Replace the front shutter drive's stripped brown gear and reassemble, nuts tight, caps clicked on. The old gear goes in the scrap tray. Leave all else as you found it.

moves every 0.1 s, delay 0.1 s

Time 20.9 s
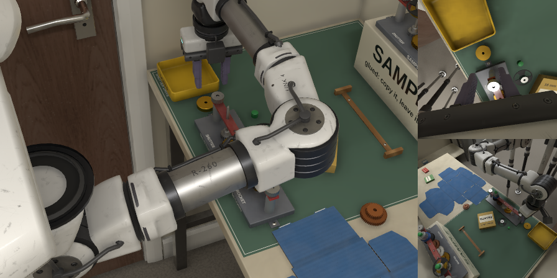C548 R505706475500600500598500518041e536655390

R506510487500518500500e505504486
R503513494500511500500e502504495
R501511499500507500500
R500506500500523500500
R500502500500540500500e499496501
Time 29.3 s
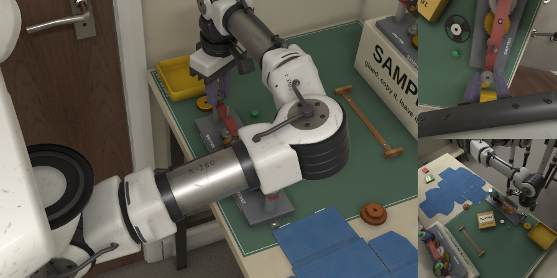C548 R507710469500600500431500428024e536646383

R500500500499444500500e502511502
R500501500499444501500
R500501500499445501500e502510501
R500501500499445500500
R500501500499444500500e501508501
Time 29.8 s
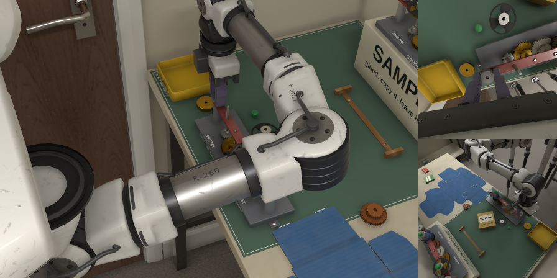C548 R507710469500600500537500407024e537652383

R500501500499444500500
R500501500499444500500e501507501
R500501500499444500500
R500501500499445500500e500506503
R500501500499445500500
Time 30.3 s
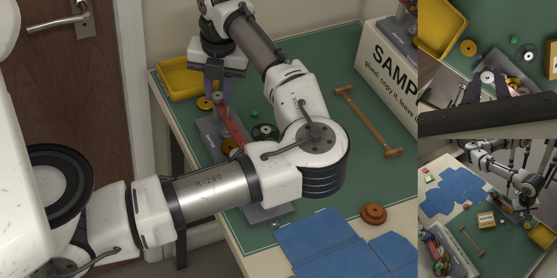C548 R507710469500600501597500476024e538656383

R500501500499444500500e500505502
R500501500499444500500
R500501500499444500500
R501501500500444500500e501506499
R501501500500444500500
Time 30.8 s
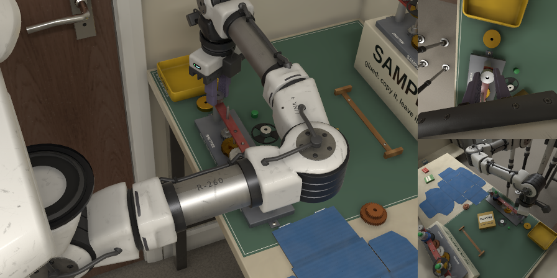C548 R507710469500600500562500579024e538660384

R501501500500445500500e500504501
R501501500499445500500
R501501500499444500500e500504501
R501501500499444500500
R501501500499445500500e500504501
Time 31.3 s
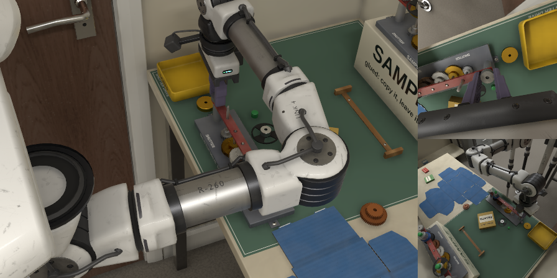C548 R507710469500600500463500593024e538662384

R501501501499445500500
R501501501500444500500e500502500
R501501501500444500500
R500501500500444500500
R500501501499448500510e500504501
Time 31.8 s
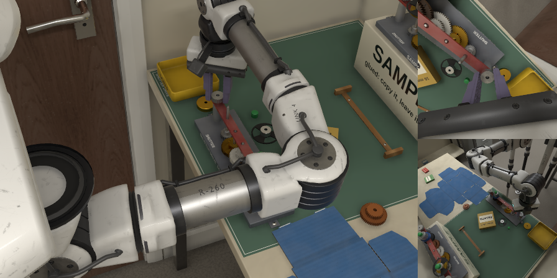C548 R507710469500600500403500525024e538665385

R500501501499468500500
R500501501500489500500
hold
hold
R500500500
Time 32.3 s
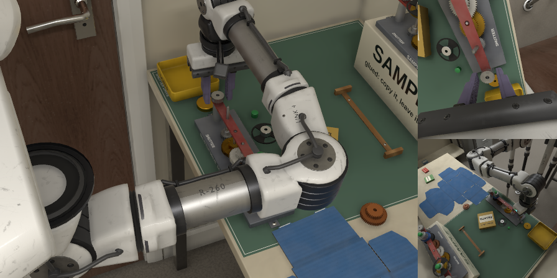C548 R507710469500600500403500475034e538666385

R500500500500504500500
R500500500501523500500e500496499
R500500500501544500500
R500500499500554500500
R500500500500555500500e500497500
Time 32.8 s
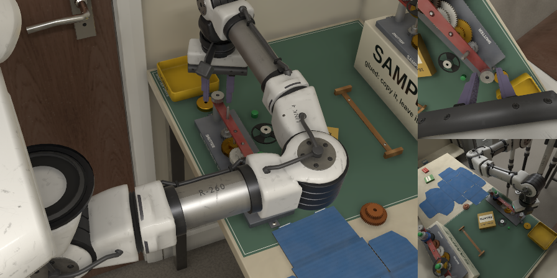C548 R507710469500600500402500519034e538665385

R500500500500555499500
R500500500500556499500e500493499
R500501500501556500500
R501500500501556500500e500494498
R500499500501555500500
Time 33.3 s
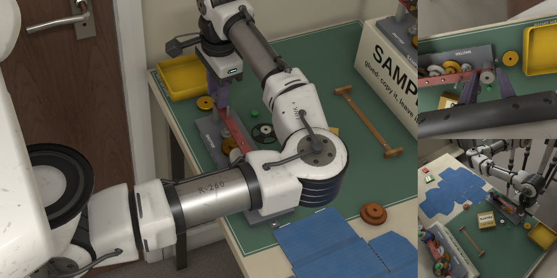C548 R507710469500600500467500595034e538663384

R500499500500555500500
R500500500500556500500e500495499
R500500500500556500500
R500500500500555500500e500493498
R500500500501555500500
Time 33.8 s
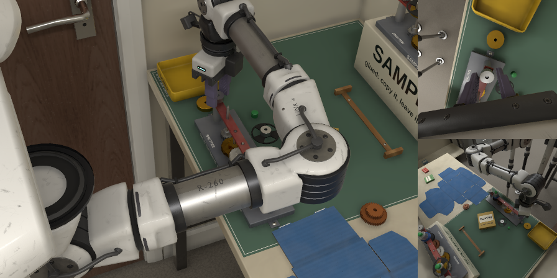C548 R507710469500600500565500576034e538661384

R500500500501556499500e499492500
R499500500500556499500
R500500500500556500500e499493500
R500500500501556500500
R500500500501555500500e499492499
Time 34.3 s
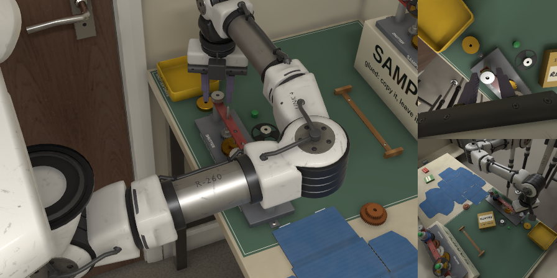C548 R507710469500600500598500481034e538657384

R500500500501555500500
R500500500500556500500e499491499
R500500500500556500500
R500500500501555500500e499491498
R500500500501555500500
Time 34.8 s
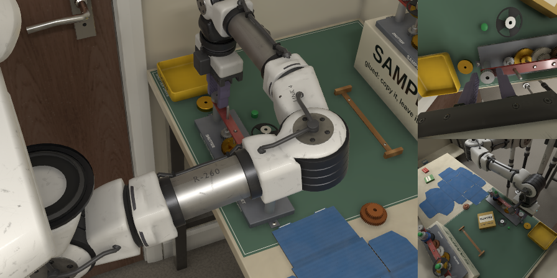C548 R507710469500600500533500406034e537653384

R500500500500556500500e498490499
R500500500500556500500
R500500500501555499500e497488500
R500500500501551499500
R500500500500532500500
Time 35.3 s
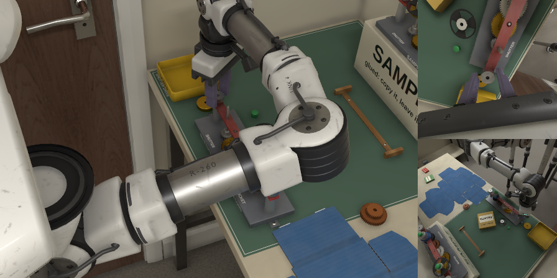C548 R507710469500600500436500424034e536647383

R500500500500512500500
hold
R500500500500500500481
hold
R500500500
hold
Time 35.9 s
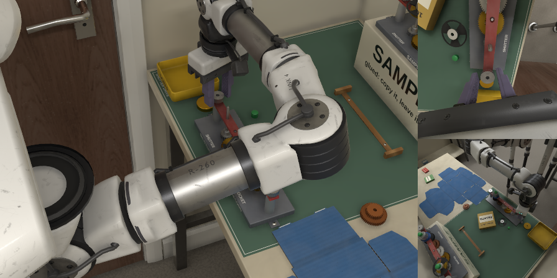C548 R507710469500600500422500438034e536646383

hold
hold
hold
hold
R500500500500477500500e501502499
R500500500500453500500
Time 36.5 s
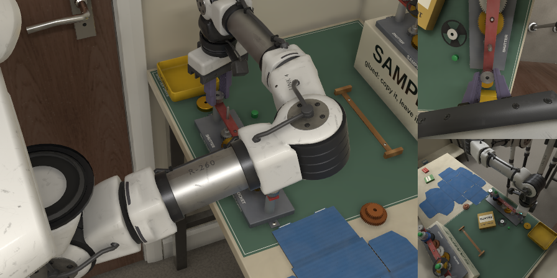C548 R507710469500600500422500438024e536646383

R500500500500445501500e503511499
R500500500499445501500
R500500500499444500500e502509500
R500500500499444500500
R500500500499445500500e501508502
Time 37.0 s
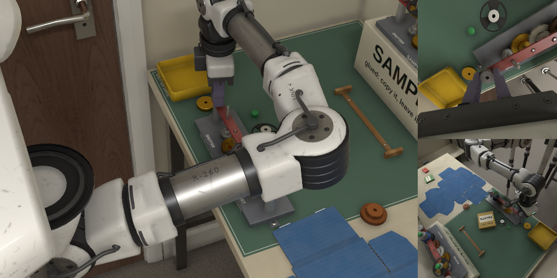C548 R507710469500600500518500402024e537651383

R500500500499445500500
R500500500499444500500e501509502
R500500500499444500500
R500500500499444500500e500505502
R500500500499444500500
